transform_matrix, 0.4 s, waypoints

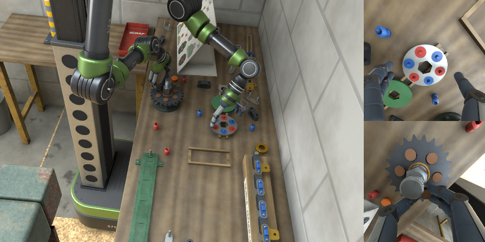R 190 30 904, 0 1 -100, -67 -75 0, 13, tips 0 -15 145, 12 14 147, -12 15 147. L 479 -90 877, 0 0 -100, -74 -67 0, 122, tips 0 70 145, 12 -69 146, -12 -69 147. Base. Camera 341 -1113 1894, -2 69 -72, 99 12 8
right matrix: 0.746 -0.665 0.000 0.190 -0.665 -0.746 0.006 0.030 -0.004 -0.004 -1.000 0.904; gripper: 0.013; thumb: 0.000 -0.015 0.145; index: 0.012 0.014 0.147; middle: -0.012 0.015 0.147
left matrix: 0.670 -0.742 0.001 0.479 -0.742 -0.670 -0.001 -0.090 0.002 0.000 -1.000 0.877; gripper: 0.122; thumb: 0.000 0.070 0.145; index: 0.012 -0.069 0.146; middle: -0.012 -0.069 0.147
base: 0.000 0.000 0.000

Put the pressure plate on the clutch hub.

right matrix: 0.746 -0.665 -0.001 0.190 -0.665 -0.746 -0.006 0.031 0.003 0.005 -1.000 0.898; gripper: 0.000; thumb: 0.000 -0.006 0.142; index: 0.012 0.008 0.145; middle: -0.012 0.007 0.144
left matrix: 0.670 -0.742 0.002 0.477 -0.742 -0.670 -0.002 -0.089 0.002 0.000 -1.000 0.855; index: 0.012 -0.069 0.147; middle: -0.012 -0.069 0.146
